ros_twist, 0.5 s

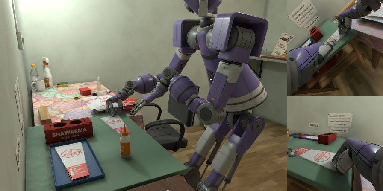R 491 -201 14, 17 63 -76, 92 17 35, 0, tips 21 44 80, 17 48 125, 6 43 74, -10 40 67. L 315 -105 35, -4 0 -100, -100 2 4, 29, tips 56 -104 74, 27 -143 97, 4 -153 102, -18 -145 97. Base. Camera 675 989 458, -27 -92 -27, -96 29 -1

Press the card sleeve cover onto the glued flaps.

right_twist: {linear: {x: 0.000, y: -0.001, z: 0.000}, angular: {x: 0.00, y: 0.00, z: 0.00}}
right_gripper: {position: 0.000}
right_thumb: {thumb_x: 0.000, thumb_y: 0.000, thumb_z: 0.000}
right_index: {index_x: 0.000, index_y: -0.002, index_z: -0.002}
right_middle: {middle_x: 0.000, middle_y: 0.000, middle_z: 0.000}
right_ring: {ring_x: 0.000, ring_y: 0.000, ring_z: 0.000}
left_twist: {linear: {x: 0.034, y: 0.067, z: -0.003}, angular: {x: 0.00, y: 0.00, z: 0.00}}
left_gripper: {position: 0.029}
left_thumb: {thumb_x: 0.000, thumb_y: 0.000, thumb_z: 0.000}
left_index: {index_x: 0.000, index_y: 0.000, index_z: 0.000}
left_middle: {middle_x: 0.000, middle_y: 0.000, middle_z: 0.000}
left_ring: {ring_x: 0.000, ring_y: 0.000, ring_z: 0.000}
cmd_vel: {linear: {x: 0.000, y: 0.000}, angular: {z: 0.000}}
